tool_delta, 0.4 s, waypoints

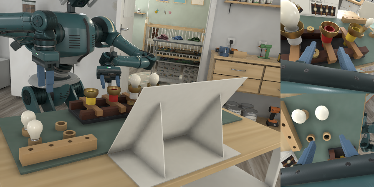R -288 273 859, 1 100 1, -64 0 77, 61. L -97 338 1156, 23 37 -90, -97 0 -25, 56. Base. Camera 444, 3 30 95, 100 -10 0

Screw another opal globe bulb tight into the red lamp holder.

R559496546500501459500 L500500500500500500500 B500500500
